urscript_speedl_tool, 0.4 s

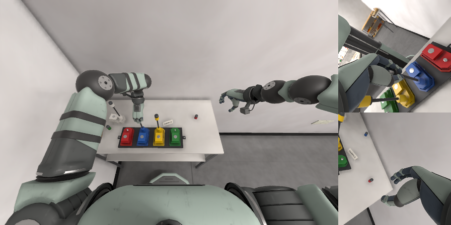R 270 425 324, -1 100 0, -42 0 91, 43, tips 13 11 104, 20 67 106, 6 67 105, -8 34 55. L -175 571 330, 0 100 0, 2 0 100, 0, tips 15 -33 105, 20 -47 105, 5 -44 105, -8 -34 51. Base. Head 0 56. Camera 1556, 0 83 56, 100 0 0

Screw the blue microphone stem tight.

speedl(in_tool([0.000, -0.001, 0.000, 0.00, 0.00, 0.00]), a=5) # right
rq_move(117) # right
set_thumb([0.000, 0.000, 0.000]) # right
set_index([0.000, 0.000, 0.000]) # right
set_middle([0.000, 0.000, 0.000]) # right
set_ring([0.000, 0.000, 0.000]) # right
speedl(in_tool([0.000, 0.000, -0.001, 0.01, -0.02, 2.14]), a=5) # left
rq_move(254) # left
set_thumb([-0.002, 0.007, 0.003]) # left
set_index([-0.001, 0.001, 0.000]) # left
set_middle([0.000, 0.000, 0.000]) # left
set_ring([0.000, -0.003, -0.005]) # left
set_base([0.000, 0.000, 0.000])
set_head([0.00, 0.00])
